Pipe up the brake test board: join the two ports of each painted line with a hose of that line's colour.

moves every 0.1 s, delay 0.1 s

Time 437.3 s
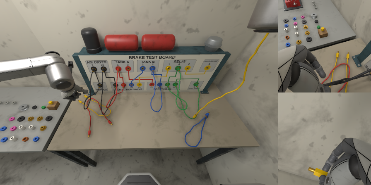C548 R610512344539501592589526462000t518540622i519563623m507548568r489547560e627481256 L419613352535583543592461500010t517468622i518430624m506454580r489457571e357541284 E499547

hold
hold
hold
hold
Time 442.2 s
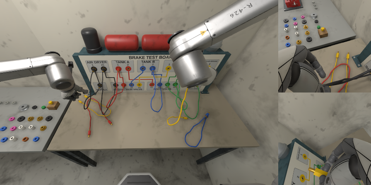C548 R561569346505542591591535479000t518539622i519563623m507548568r489547560e593484301 L419614352535583543592461500010t517468622i518430624m506454580r489457571e357541284 E499547

R468543514491492504500t502520490
R468543515492492504500t502520490e478528526
R468543516492492504500t502520490e478529524
R468543516491492503500t502520490e479530522
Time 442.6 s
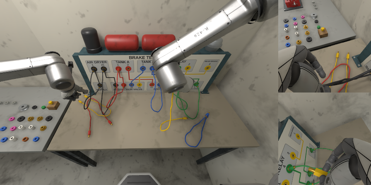C548 R547587351494552585591537483000t518539622i519563623m507548568r489547560e583495313 L419614351535583543592461500010t517468622i518430624m506454580r489457571e357541284 E499547

R469543518491493503500t502520490
R470542520491493503500t502520490
R470542521491492503500t502520490
R470541522491492503500t502520490
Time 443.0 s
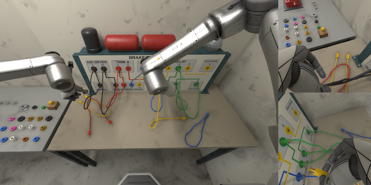C548 R531608360483564575591539487000t518539622i519563623m507548568r489547560e573512324 L419614351535583543592461500010t517468622i518430624m506454580r489457571e358541284 E499547

R471541524491492503500t502520490
R471540526490491503500t502520490e485534511
R472540528490491503500t502520490
R473539530489491502500t502520490
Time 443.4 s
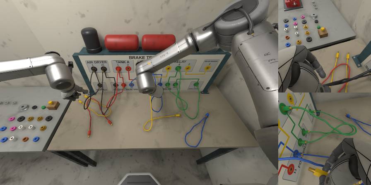C548 R520625368474571565591541491000t518539622i519563623m507548568r489547560e568522328 L419614351535583543592461500010t517468622i518430624m506454580r489457571e358541284 E499547

R474537533489490502500t502520491i504480489
R476535537488490502500t502520491
R479532542487489502500t502520491
R482528544487489502500t502521491
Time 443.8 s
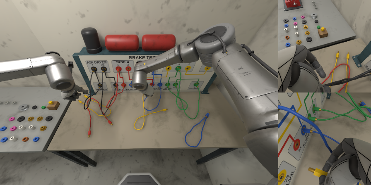C548 R508641381465580548591542495000t518539622i519563623m507548568r489547560e562539331 L419614351535583543592461500010t517468622i518430624m506454580r489457571e358541284 E499547

R488519537t502521491
R495510527498497501500t502521490
R499503514t502521490
R502499505t502521490i504480489
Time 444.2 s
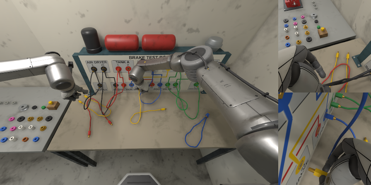C548 R501651396460585534590543498000t518539622i519563623m507548568r489547560e554555330 L419614351535583543592461500010t517468622i518430624m506454580r489457571e358541283 E499547

Rt502516494i503485493
Rt501510496i502490496m500501499
Rt501510496
Rt501510496
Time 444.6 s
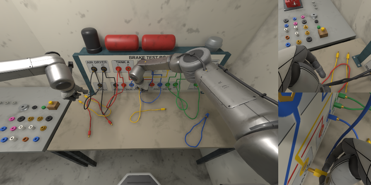C548 R502651397460585534590543499000t518539623i520563624m507549567r489547560e554555331 L419614351535583543592461500010t517468622i518430624m506454580r489457571e358541284 E499547

R501499500t501511496m500499500
R500498501
hold
hold
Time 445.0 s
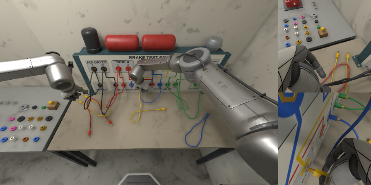C548 R501651397460585534590543499000t518539623i519563624m507548567r489547560e554555331 L419614351535583543592461500010t517468622i518430624m506454580r489457571e358541284 E499547

hold
R503499501499500501500
R504500503497500501500
R503500504
R501499503499500500500
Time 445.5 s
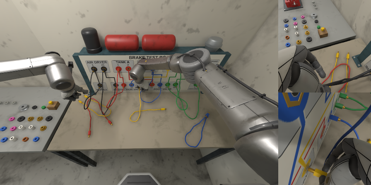C548 R502651398459585533590544498000t518539623i519563624m507548567r489547560e554556331 L419614351535583543592461500010t517468622i518430624m506454580r489457571e358541284 E499547

R500499503
R501499503
R501499503
R501499503t501512495i501489495m500500501
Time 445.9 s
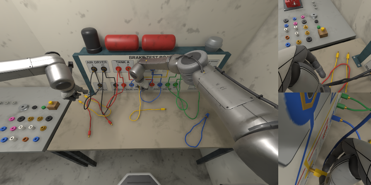C548 R502651400460586532590543497000t518539623i519563624m507548567r489547560e552557330 L419614351535583543592461500010t517468622i518430624m506454580r489457571e358541284 E499547

R501499503t501514494i502487493
Rt502516493i503485492
Rt502518492i503483491
Rt502520491i504481490
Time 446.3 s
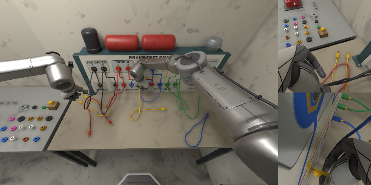C548 R502651401460586532590543497000t518539623i519563623m507548568r489547560e552558331 L419614352535583543592461500010t517468622i518430624m506454580r489457571e358541284 E499547

R501499501t502522490i502479488
Rt503522490
Rt503522490
R501498500502501500500t504529485i505473482
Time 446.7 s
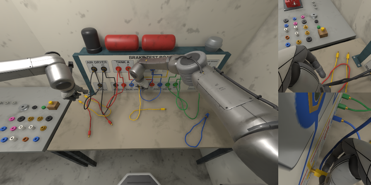C548 R502651401460586532590543497000t518539623i520562624m507548568r489547560e552558330 L419614351535583543592461500010t517468622i518430624m506454580r489457571e358541284 E499547

R501498500507503500500t505535479i507468476
R501498502509504500500t505535479
R501498506t505536479
R501498511t505535479
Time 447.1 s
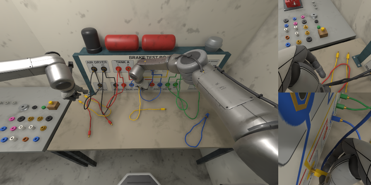C548 R502651401461583539590543497000t518540623i519562624m507548568r489547560e552556331 L419614351535583543592461500010t517468622i518430624m506454580r489457571e358541284 E499547

R502498513501500500500t505535479
R502497515t505535479
Rt505535479
R502498507t505535479
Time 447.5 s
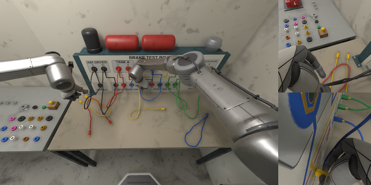C548 R502651405462583540590543498000t518541623i519563624m507548568r489547560e549558331 L419613352535583544592461500010t517468622i518430624m506454580r489457571e358541285 E499547

R502498502t505534479
R502498498t504533480i507468477r500499501
Rt502520489i505479487m500499504r500498504
Rt500502497i501496497m500499509r500497507
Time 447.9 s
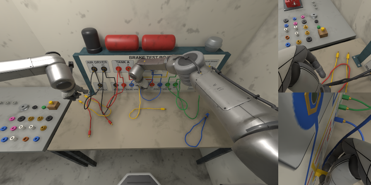C548 R502651404461583541590543498000t518541623i519563624m507548568r489547560e550557330 L419614352535583543592461500010t517468622i518430624m506454580r489457571e358541284 E499547

Rt499492500i500506500m500501508r500499506
R501498499t499492500i499507501m500500507r500499506
Rt499492500i499507501m500499504r500499505
Rt499497500m500499503
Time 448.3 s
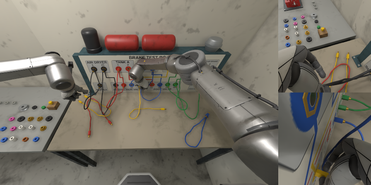C548 R502650404461583541590543498007t517535622i518568624m507548577r489544568e551557330 L419614351535583543592461500010t517468622i518430624m506454580r489457571e358541284 E499547

hold
Rt500501500
hold
Ri500499500
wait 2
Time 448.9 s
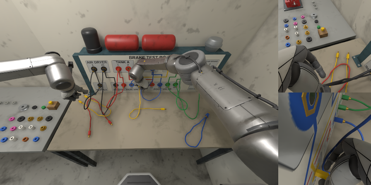C548 R502651404462583541590543498010t517532622i518570623m507547580r489543571e551557330 L419614351535583543592461500010t517468622i518430624m506454580r489457571e358541284 E499547

Ri500499499
hold
R502499498i500498500
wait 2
R501499498
hold
Lt500501500i500499500
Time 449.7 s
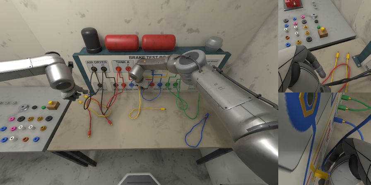C548 R502651403462583541590543498010t517532622i518569624m507547580r489543571e551557330 L419614351535583543592461500010t517468622i518430624m506454580r489457571e358541284 E499547

L505495492
L511491484
L520490482501506502500
L527493485502512503500
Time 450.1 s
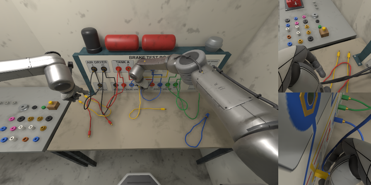C548 R502651403462583541590543498010t517532622i518569624m507547580r489543571e551556330 L423611347535583543593462497011t517468622i518429624m506453580r489457571e358540284 E499547

L533497489502517504500
L536500492502518504500
L539503494502519504500
L542504495503519504500e519507527
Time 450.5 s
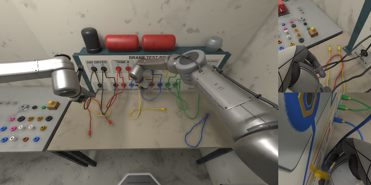C548 R502651404462583541590543498010t517532622i518569624m507547580r489543571e551557330 L435611343540584537591467477011t517468622i518429624m506453580r489457571e361541289 E499547

L546506497504519504500
Ri500501500 L550507498504519503500
L552510499504518503500
L553511501504518503500
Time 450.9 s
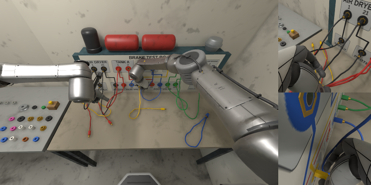C548 R502650403462583541590543498010t517532622i518569624m507547580r489543571e551556330 L454614342544584530583474451011t517468622i518429624m506453580r489457571e370545301 E499547

L554513502504518502500
L554515503504518502500
Ri500499500 L554516504505518501500
L553517505505518501500
